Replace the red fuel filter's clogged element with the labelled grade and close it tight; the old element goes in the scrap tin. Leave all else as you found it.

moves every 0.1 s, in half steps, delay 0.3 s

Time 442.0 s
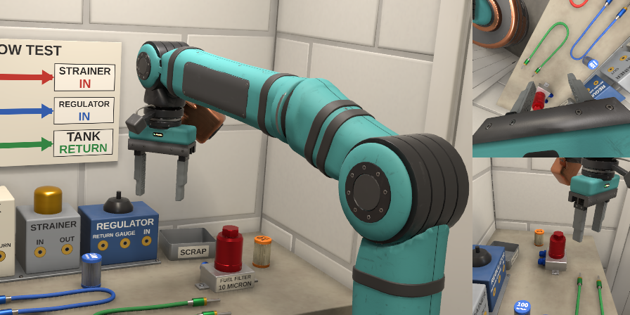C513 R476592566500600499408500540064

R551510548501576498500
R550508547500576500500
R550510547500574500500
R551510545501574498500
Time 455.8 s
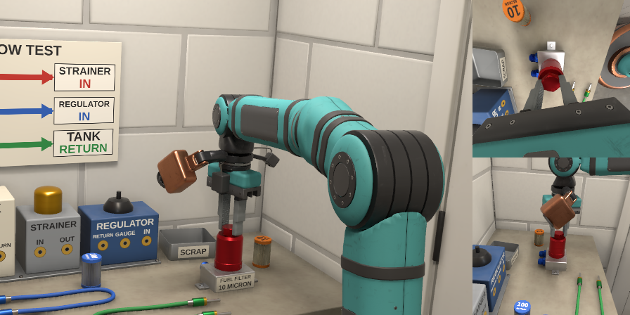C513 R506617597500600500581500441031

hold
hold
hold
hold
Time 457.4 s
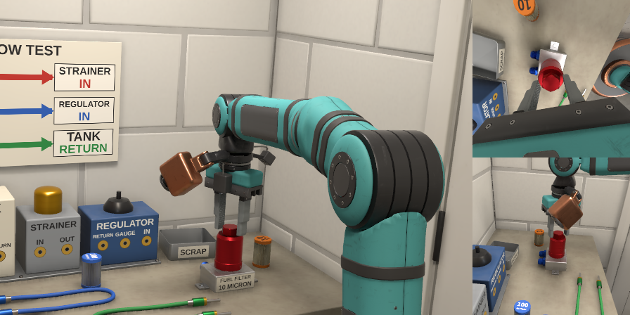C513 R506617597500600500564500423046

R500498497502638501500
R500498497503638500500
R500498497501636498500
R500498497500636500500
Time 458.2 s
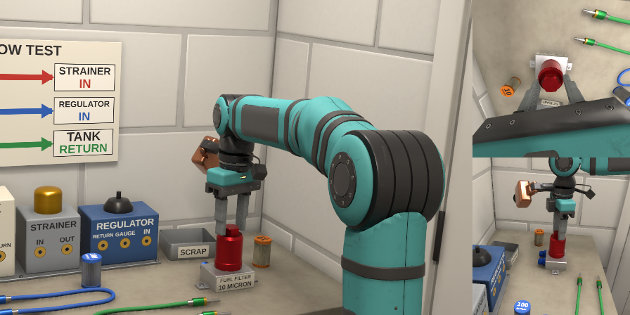C513 R505617597500600500417499444046

R500498497501636498500
R500498497500636500500
R500498497500638500500
R500498497500638500500
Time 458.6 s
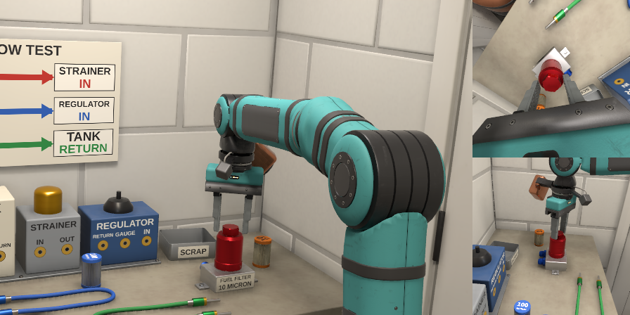C513 R506617597500600500403500524046

R500498497498636499500
R500498500498636499500
R500498500498636499500
R501498498500630500500
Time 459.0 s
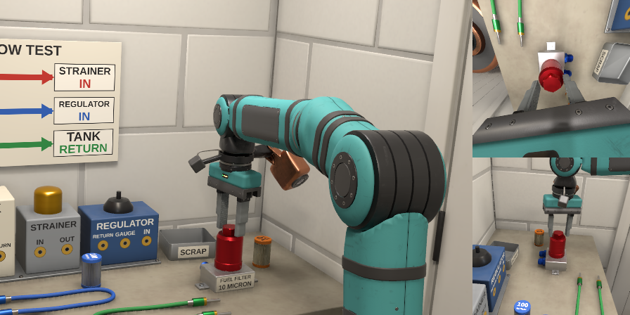C513 R506617597500600501453499588046

R500498497500590500500
R500498497500546500500
hold
hold
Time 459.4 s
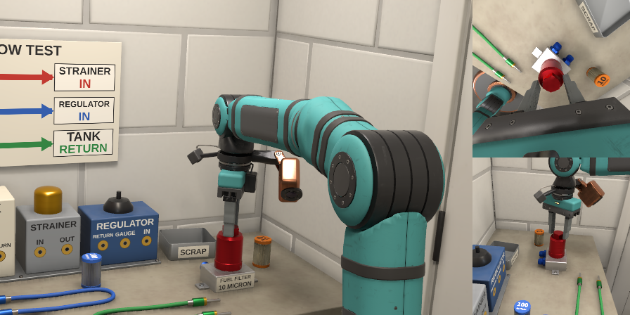C513 R506617597500600500531500595046

hold
R501496498500496500469
R501496498500490500500
R501498498500472500500
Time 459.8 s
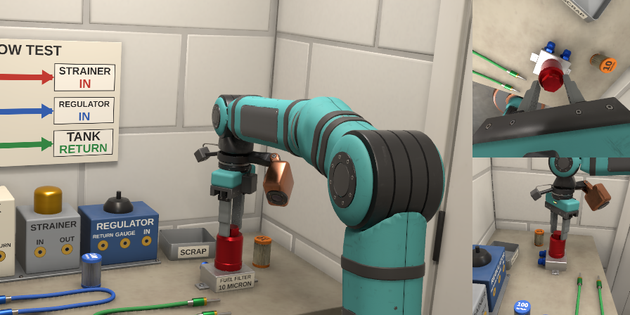C513 R506617597501600500542500591046

R500498497500450500500
R500498497500418500500
R500496497500390500500
R500496497500372500500
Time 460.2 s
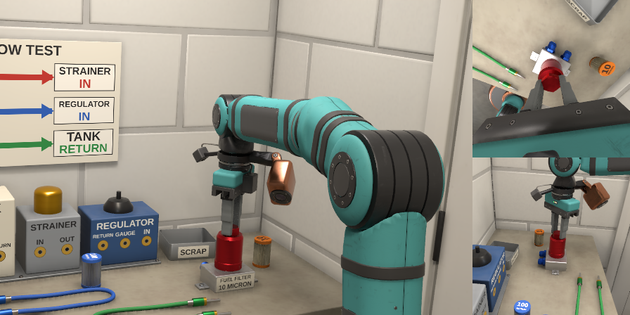C513 R506617597501600500528500596031

R500496497500364500500
R500496497499362502500
R500496497499362502500
R500496497500364500500
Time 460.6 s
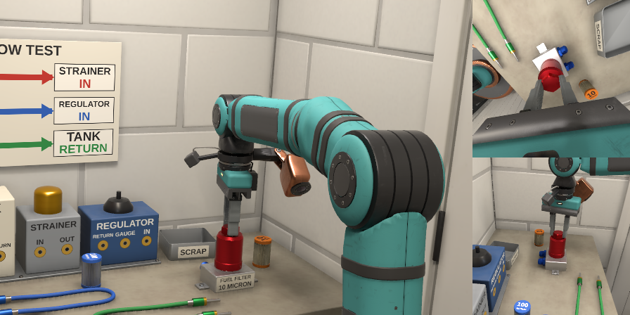C513 R506617597500600500449500586031

R501496496500364500500
R501496496500364500500
R501496496500362500500
R501496496500362500500
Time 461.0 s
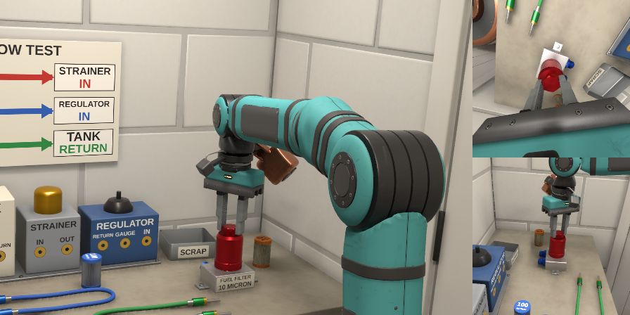C513 R506617597500600500404500530031

R500496497500362500500
R500496497500364500500
R501496496500364500500
R501496496500364500500
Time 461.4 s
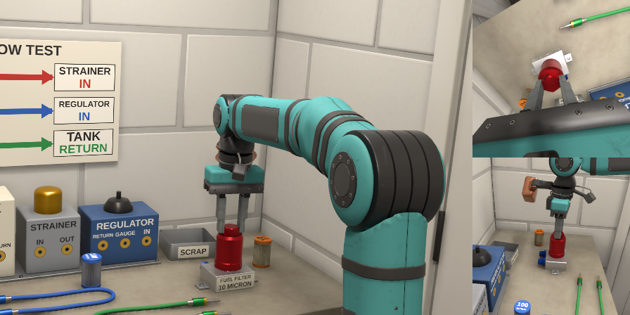C513 R506617597500600500414500449031

R501496496500362500500
R501496496500362500500
R500496497500362500500
R500496497500364500500
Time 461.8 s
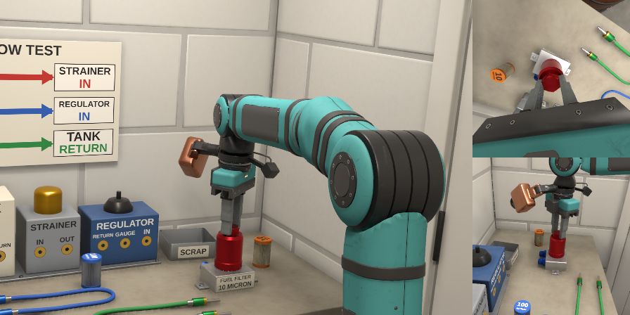C513 R506617597500600500480500402031

R500496497500364500500
R500496497500364500500
R500496497500362500500
R500496497500362500500
